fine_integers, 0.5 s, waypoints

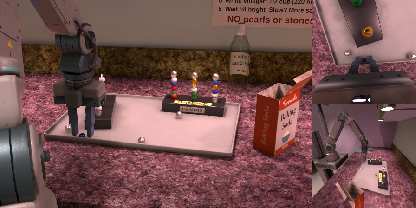R 488 24 25, 0 0 -100, -9 -100 0, 28. Base. Camera -440 -298 494, 91 14 -39, 15 -99 -1
48750,2449,2475,-31362,1442,-15,2818,0,0,0

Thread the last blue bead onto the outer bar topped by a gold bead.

48732,2439,1827,-31360,1436,-44,2818,5,1,-3
